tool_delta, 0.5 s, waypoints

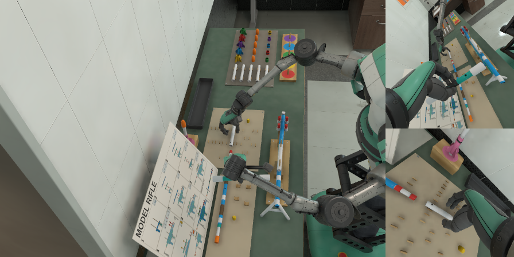R 28 1382 1217, 20 98 -4, -96 20 19, 36, tips 15 21 125, 24 72 125, 6 72 126, -10 40 66, -21 38 59. L 39 1111 764, 0 100 -1, -8 -1 -100, 11, tips 15 -31 124, 23 -58 125, 6 -57 126, -9 -40 61, -20 -38 57. Base. Camera 2188, -9 74 67, 99 12 0

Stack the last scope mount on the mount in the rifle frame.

R499503519499499501489t500507500i500494500m500492500r500500500l500500500 L500500500500500500489t501489497i499504499m500506497r500500499l500499500 B500500500
